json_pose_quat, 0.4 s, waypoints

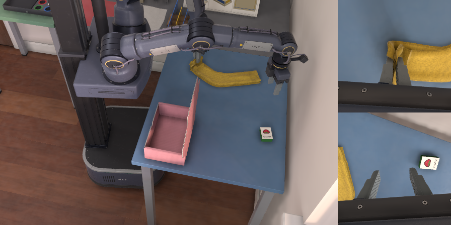R 690 -209 172, 3 0 -100, 22 -97 1, 54. L 388 80 36, 4 -4 -100, 77 -63 6, 6. Base. Camera 314 -1235 1257, -3 63 -78, 100 5 0
{"right": {"position": [0.690, -0.209, 0.172], "rotation": [0.001, 0.993, 0.113, 0.016], "gripper": 0.054}, "left": {"position": [0.388, 0.080, 0.036], "rotation": [0.028, 0.904, 0.427, 0.010], "gripper": 0.006}, "base": [0.000, 0.000, 0.000]}

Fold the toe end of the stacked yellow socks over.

{"left": {"position": [0.447, 0.059, 0.094], "rotation": [0.008, 0.845, 0.534, -0.010], "gripper": 0.000}}
